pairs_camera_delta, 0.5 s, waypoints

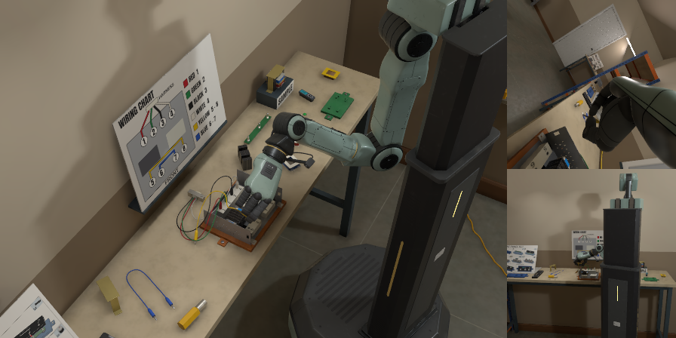R -17 125 1715, -49 75 44, -14 43 -89, 0, tips 23 43 129, 25 65 131, 8 53 80, -14 50 71. Base. Camera 1472, 0 -69 -73

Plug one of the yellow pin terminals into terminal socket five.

position x=-27 y=+41 z=-28 rotation rx=+0.1 ry=+16.6 rz=-13.2 grip=+1 thumb thumb_x=+1 thumb_y=+7 thumb_z=-3 index index_x=+0 index_y=-5 index_z=-3 middle middle_x=+0 middle_y=+1 middle_z=-3 ring ring_x=+0 ring_y=+1 ring_z=-2 | base forward=+0 left=+0 turn_left=+0.0
